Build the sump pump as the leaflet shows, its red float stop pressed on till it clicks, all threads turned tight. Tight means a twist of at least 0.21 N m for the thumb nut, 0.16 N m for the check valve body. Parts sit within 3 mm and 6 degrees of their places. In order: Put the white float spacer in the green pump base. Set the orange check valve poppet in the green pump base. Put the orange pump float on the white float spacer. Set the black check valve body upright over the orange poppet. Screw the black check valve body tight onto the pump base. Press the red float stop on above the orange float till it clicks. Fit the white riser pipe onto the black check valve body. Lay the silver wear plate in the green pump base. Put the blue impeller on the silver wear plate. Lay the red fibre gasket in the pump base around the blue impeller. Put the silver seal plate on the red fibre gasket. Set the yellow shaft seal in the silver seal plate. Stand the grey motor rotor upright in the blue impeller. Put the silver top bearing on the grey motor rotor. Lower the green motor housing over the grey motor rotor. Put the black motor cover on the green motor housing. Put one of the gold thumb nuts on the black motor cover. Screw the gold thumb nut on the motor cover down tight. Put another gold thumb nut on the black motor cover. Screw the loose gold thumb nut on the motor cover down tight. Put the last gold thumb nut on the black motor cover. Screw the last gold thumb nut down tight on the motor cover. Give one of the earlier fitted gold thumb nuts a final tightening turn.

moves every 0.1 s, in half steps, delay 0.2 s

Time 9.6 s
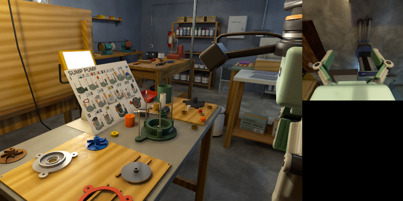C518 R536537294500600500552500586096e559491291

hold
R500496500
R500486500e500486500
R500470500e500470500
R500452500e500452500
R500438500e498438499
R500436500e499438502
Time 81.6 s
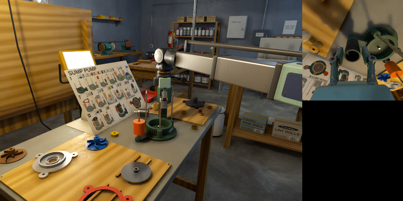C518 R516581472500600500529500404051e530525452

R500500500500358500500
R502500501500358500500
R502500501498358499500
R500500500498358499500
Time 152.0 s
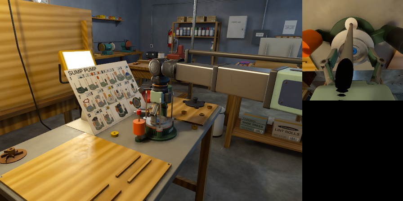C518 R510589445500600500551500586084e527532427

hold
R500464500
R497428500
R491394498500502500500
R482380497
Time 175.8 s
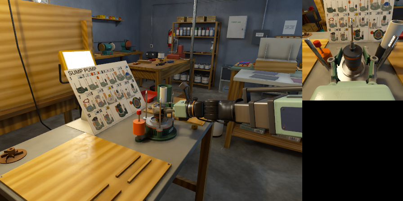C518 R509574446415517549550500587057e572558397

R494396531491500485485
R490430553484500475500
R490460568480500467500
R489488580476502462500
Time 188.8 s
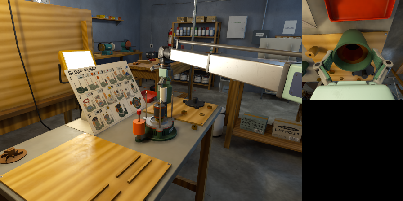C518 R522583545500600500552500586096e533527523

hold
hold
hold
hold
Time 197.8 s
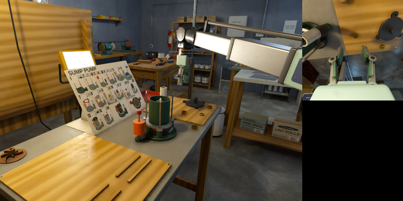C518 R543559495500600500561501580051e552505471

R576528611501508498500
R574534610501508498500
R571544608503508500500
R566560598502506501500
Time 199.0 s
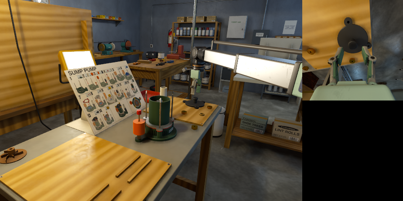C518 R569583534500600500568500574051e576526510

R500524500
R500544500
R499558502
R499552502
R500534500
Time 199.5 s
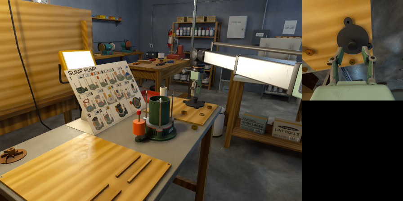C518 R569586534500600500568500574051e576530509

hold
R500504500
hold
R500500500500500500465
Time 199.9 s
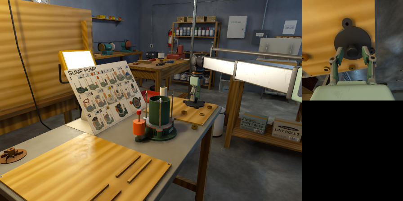C518 R569593534500600500568500574052e576536510

R500500500
hold
hold
hold
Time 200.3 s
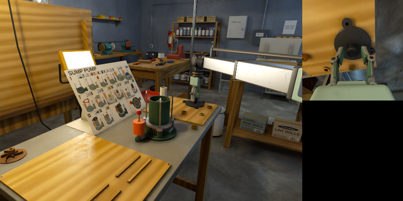C518 R569593534500600500568500574031e576536510

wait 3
R498462499
R497422498
R495382491
R489368481
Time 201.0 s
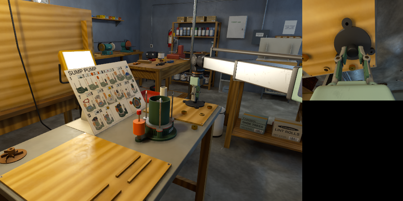C518 R569592534500600500568500574030e576535509

R480368467
R467374452
R454390432
R442408415500498500500
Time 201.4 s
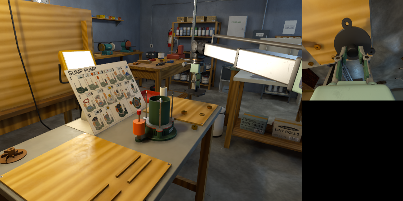C518 R567571531500600500568500574030e574516507

R434432399
R428452390
R425466384500498500500
R422472385
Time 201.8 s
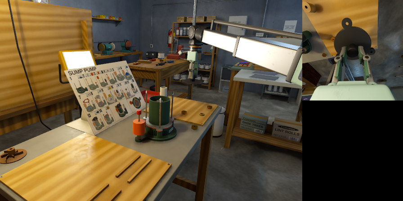C518 R558554518500600500567500574030e566501494

R422474385
R423474383
R423476383498498499500
R423474383
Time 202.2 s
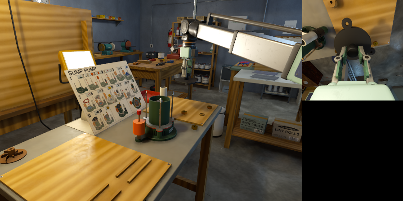C518 R543549496500600501566499575030e552496471

R423474383499498502500
R423474383499498502500
R423474383
R420476384500498500500
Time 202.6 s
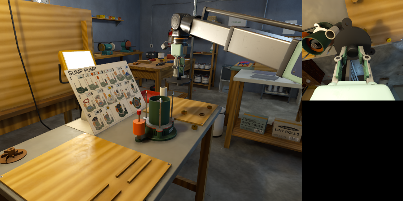C518 R532545478500600501566499575030e544493457

R422484382
R425498387
R443522411499498502500
R461540440
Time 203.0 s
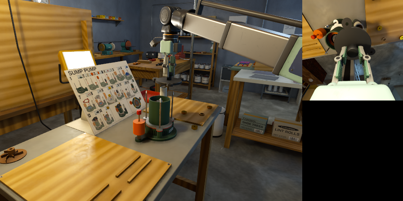C518 R516541456500600501565499576030e530491434

R480536470
hold
hold
R498500499
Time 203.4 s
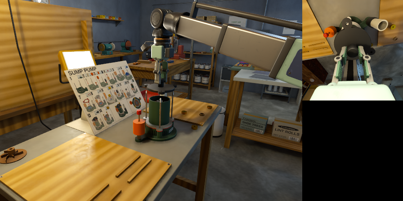C518 R510546446500600500564500576030e526495427

hold
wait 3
R500504500
R502508501
R502512501
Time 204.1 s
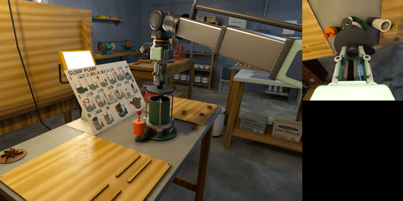C518 R510547445500600500564500577030e526496427

R502514501
R501514498
R501514498
R501512498
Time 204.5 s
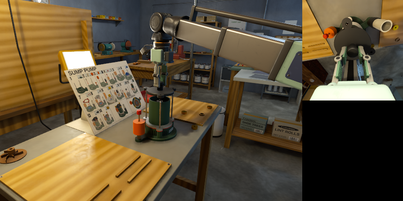C518 R510549445500600500564500577030e526497427

R500512500
R500512500
R500514500
R500514500
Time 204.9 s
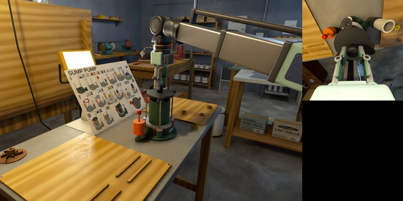C518 R510552445500600500564500577030e527500427

R500514500
R500512500
R500512500
R500512500
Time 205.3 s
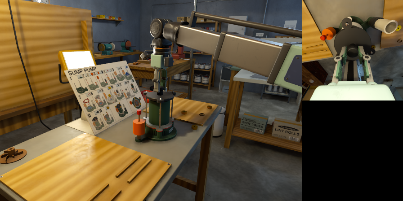C518 R510554445500600500564500577030e527502427

R500510500
hold
R500498500
hold
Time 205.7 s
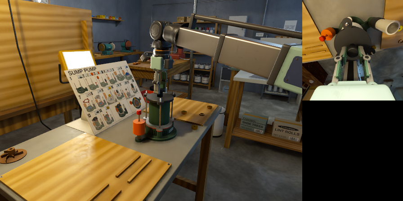C518 R510556445500600500564500577030e527503427

hold
hold
hold
hold
R500500500500500500512
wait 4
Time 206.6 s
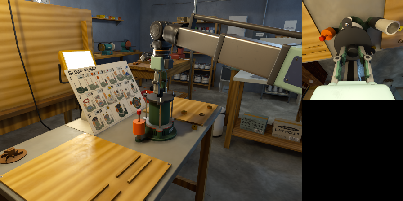C518 R510555445500600500564500577041e527503427

hold
R500464500
R504432505
R519418527500498500500
R538432552500494500503
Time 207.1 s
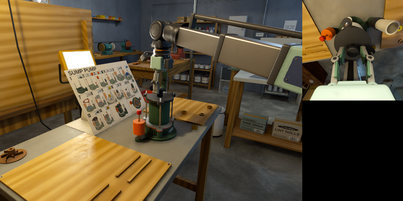C518 R510554445500600500564500577042e527502427

R556476575498492499500
R564516587498492499500
R566550591498492499500
R566564591500492500500
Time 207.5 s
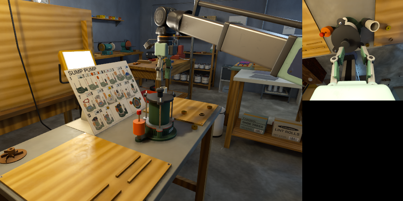C518 R515543453500600500562500578045e531492434

R566570591501492498500
R567570590501492498500
R566572588501492498500
R564572587500492500500
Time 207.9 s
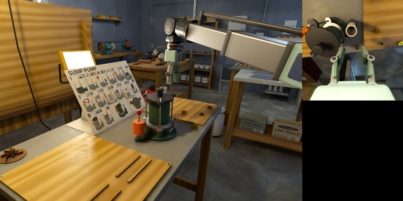C518 R528554470500600499558500581045e542503451

R561578585502492501500
R558586579500492500500
R550596566501494498500
R541602554501496498500
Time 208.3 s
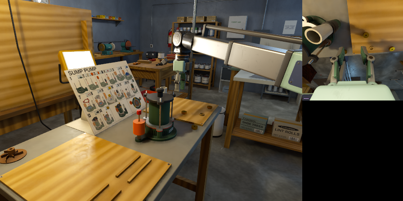C518 R537565483500600499555501584045e549511462

R528596536
R517580521
R507550508
R503524502
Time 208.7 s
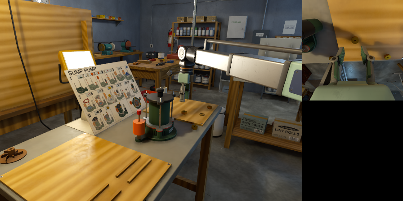C518 R545582493501600499552500585045e555526471

R502508501500498500500
hold
R500500500
hold
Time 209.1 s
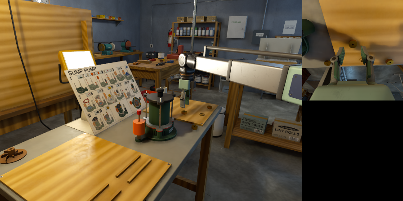C518 R546588494501600500552500586045e556531472

hold
R500522500502502501500
R500544500
R500556500
R499552502
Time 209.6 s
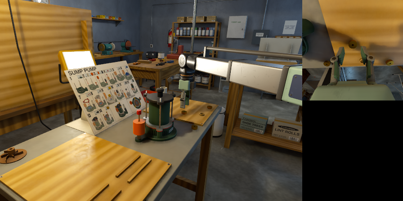C518 R546591494500600500552500586045e556534472

R499534502
hold
hold
hold
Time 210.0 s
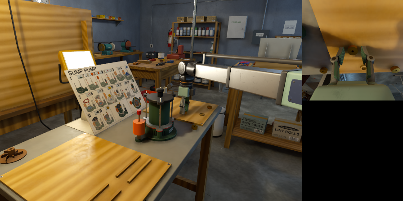C518 R546598495500600500552500585045e556540472

R500500500500500500460
R500500500500500500460
R500500500500500500460
R500500500500500500460
R500500500500500500472
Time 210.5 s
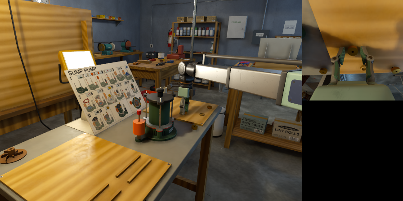C518 R546598494500600500552500585036e556540472

hold
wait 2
R500464500
R498428499500498500500
R496392495500496500500
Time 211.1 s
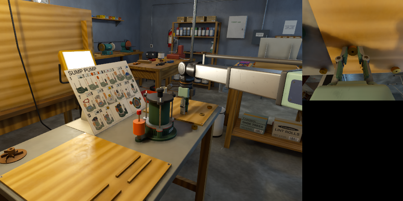C518 R546597495500600500552500585027e556539472

R492380491500494500500
R485374486500490500500
R476372482500486500500
R465378470500480500500
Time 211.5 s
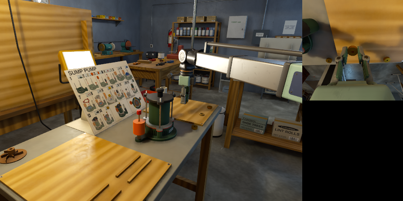C518 R544578493500600500549500587027e555522470

R452386461500472500500
R441406452498464499500
R433426446498458499500
R427450441498456499500
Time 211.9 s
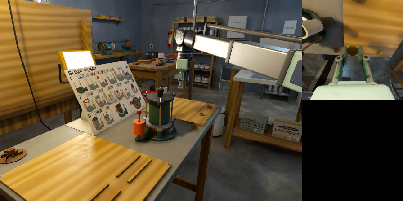C518 R537558487500600501536499593027e549505465

R425468440500456500500
R426482438499456502500
R426490438499454502500
R427492441499454502500
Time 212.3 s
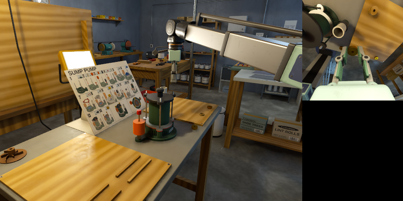C518 R526551479501600500513500599027e540499459

R425492440500454500500
R425492440500456500500
R426492438500456500500
R426494438500456500500
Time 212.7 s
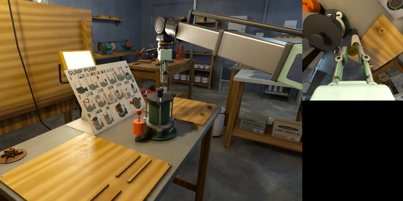C518 R514550468500600500486500599027e530498450

R428498440500456500500
R436508448499460502500
R447518457499468502500
R467518474499480502500
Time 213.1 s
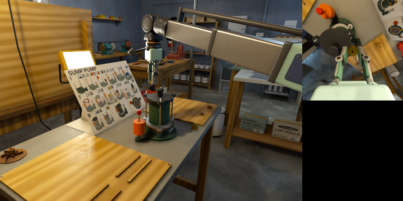C518 R501549458501600500461500592027e518497440

R484512488500490500500
R495504496
hold
hold
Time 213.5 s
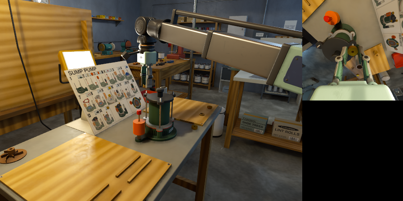C518 R496552454500600500450500587027e512499436

R500502500
R500508500
R500512500
R500514500
R500514500
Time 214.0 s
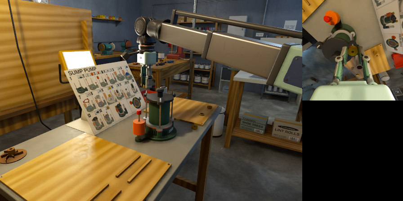C518 R495552453500600500450500587027e512500436

R500514500
R500514500
R500514500
R500514500
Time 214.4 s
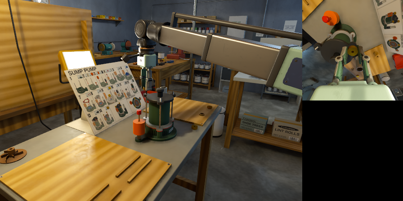C518 R495555454500600500450500587027e512502436

R500514500
hold
hold
R500500500
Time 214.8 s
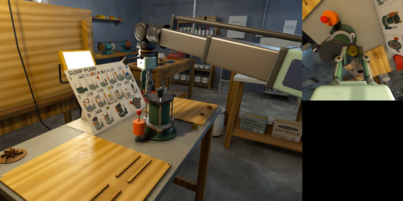C518 R495557454500600500450500587027e513504436

hold
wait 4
R500500500500542500500
R500500500500586500500
R500500500500618500500
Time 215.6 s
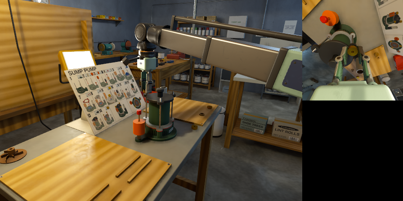C518 R495557454500600500451500587027e513504436

R500500500500628500500
R500500500500630500500
R500500497500632500500
R500500497500632500500
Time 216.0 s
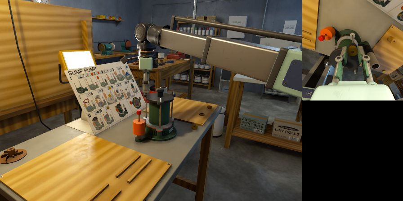C518 R495557454500600500515500599027e512504436

R500500497500632500500
R500500497500632500500
R500500497502632501500
R500500497502632501500
